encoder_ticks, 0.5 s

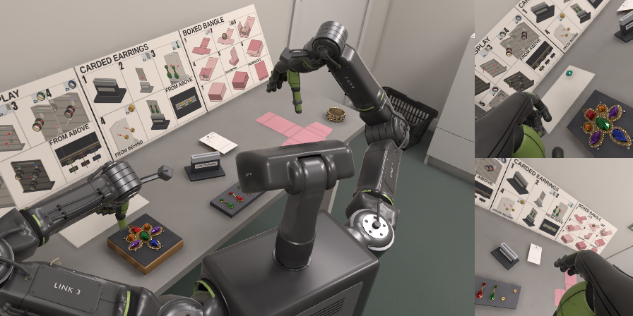R joints 109 52 -51 98 -99 115 -140, 439 -286 1173, 0 0 -100, 100 0 0, 96, tips 15 -12 123, 21 106 124, 4 106 125, -13 107 122, -28 104 102. L joints 135 56 -115 132 81 -72 76, 408 183 981, 0 -1 -100, -100 3 0, 25, tips 16 -19 107, 17 -74 108, 6 -43 74, -10 -40 66, -21 -39 59. Torso joints 305. Base. Camera -416 447 1790, 66 -47 -59, -53 -85 8
3285,2635,1465,3159,923,3358,458,96,15,-12,123,21,106,124,4,106,125,-13,107,122,-28,104,102,3582,2681,744,3547,2973,1229,2909,25,16,-19,107,17,-74,108,6,-43,74,-10,-40,66,-21,-39,59,305,0,0,2048

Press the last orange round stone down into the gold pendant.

3285,2635,1465,3160,923,3358,459,96,15,-12,123,21,106,124,4,106,125,-13,107,122,-28,104,102,3587,2701,741,3553,2975,1223,2893,25,16,-19,107,17,-75,107,6,-43,73,-10,-40,66,-21,-39,60,305,0,0,2048
